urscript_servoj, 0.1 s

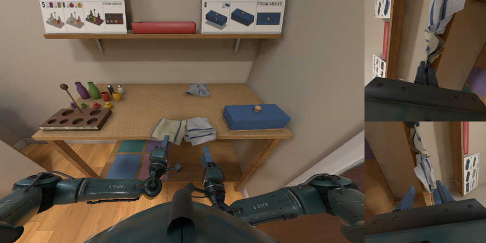R joints 43 37 -107 122 -56 -93 13, 402 -93 43, 100 9 0, 0 0 100, 54. L joints 43 34 -95 109 -57 -76 16, 481 70 48, 98 -16 8, 8 -2 -100, 4. Torso joints 300. Base. Head 0 41. Camera 113 0 476, 75 0 -66, 0 -100 0
servoj([0.7584, 0.6423, -1.8635, 2.1301, -0.9823, -1.6227, 0.2188]) # right
rq_move(129) # right
servoj([0.7494, 0.5964, -1.6628, 1.9095, -1.0005, -1.3310, 0.2832]) # left
rq_move(245) # left
set_torso([0.300])
set_base([0.000, 0.000, 0.0000])
set_head([-0.0014, 0.7205])

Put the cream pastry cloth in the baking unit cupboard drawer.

servoj([0.7441, 0.5946, -1.6530, 1.9406, -0.9536, -1.3504, 0.2355]) # left
rq_move(250) # left
set_base([0.000, 0.000, 0.0001])
set_head([0.0007, 0.7198])
